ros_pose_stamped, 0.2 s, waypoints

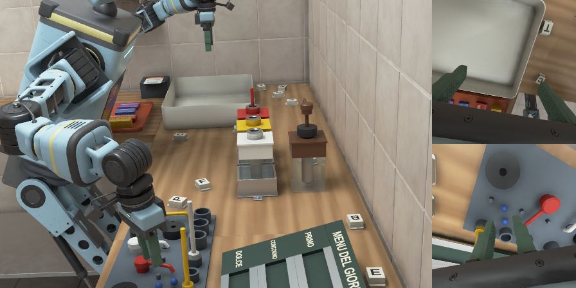R 295 -743 87, 11 8 -99, -56 83 0, 28. L 383 404 291, 0 0 -100, -2 -100 0, 110. Base. Camera 481 -1792 684, -4 94 -33, 100 2 -6
right_pose: {position: {x: 0.2952, y: -0.7430, z: 0.0869}, orientation: {x: -0.295, y: 0.953, z: 0.022, w: 0.066}}
right_gripper: {position: 0.0277}
left_pose: {position: {x: 0.3830, y: 0.4040, z: 0.2911}, orientation: {x: 1.000, y: -0.008, z: -0.002, w: 0.001}}
left_gripper: {position: 0.1098}
base: {forward: 0.0000, left: 0.0000, turn_left: 0.000}

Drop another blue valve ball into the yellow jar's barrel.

right_pose: {position: {x: 0.3004, y: -0.7395, z: 0.0543}, orientation: {x: -0.295, y: 0.953, z: 0.022, w: 0.066}}
left_pose: {position: {x: 0.3830, y: 0.4036, z: 0.2912}, orientation: {x: 1.000, y: -0.009, z: 0.005, w: 0.003}}
base: {forward: -0.0005, left: -0.0002, turn_left: 0.000}
